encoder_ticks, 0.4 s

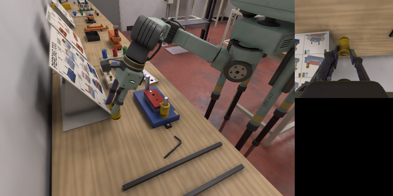R joints 51 106 -73 102 -93 89 59, 801 12 125, 44 -5 -90, 10 100 0, 33. Torso joints 585. Base. Camera 870 406 477, -33 -69 -64, -91 41 3
2629,3259,1218,3206,991,3063,2714,33,585,0,0,2048

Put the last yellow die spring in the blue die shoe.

2756,3271,1293,3295,1049,3107,2734,22,585,0,0,2048
